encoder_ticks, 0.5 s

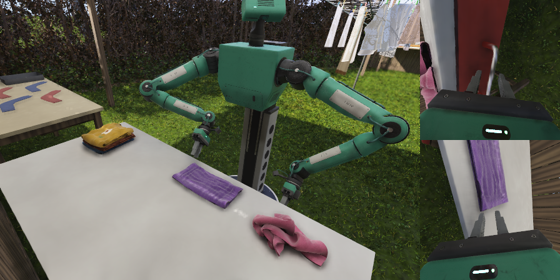R joints 66 32 -120 131 -7 -85 25, 429 -66 854, 76 21 -62, 63 0 78, 24. L joints 29 74 -102 118 -41 -55 30, 355 385 717, 76 0 -65, -65 1 -76, 40. Torso joints 682. Base. Camera 1099 567 1461, -68 -54 -49, -64 77 3
2797,2412,685,3543,1967,1077,2328,24,2375,2885,883,3395,1581,1426,2394,40,682,0,0,2048

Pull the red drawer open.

2797,2412,685,3543,1966,1077,2328,24,2375,2873,889,3375,1586,1437,2398,0,682,0,0,2048
